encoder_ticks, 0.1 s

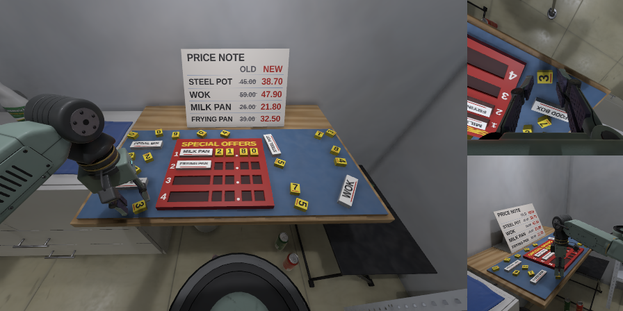R joints -119 104 70 126 66 97 136, 444 278 61, 0 0 -100, -53 85 0, 42. Torso joints 579. Base. Head 4 46. Camera 236 6 460, 69 5 -72, 8 -100 0
699,3236,2843,3485,2801,3152,3594,42,579,0,0,2048,2097,2570

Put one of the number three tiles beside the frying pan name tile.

701,3232,2851,3492,2813,3148,3595,42,579,0,0,2048,2097,2570
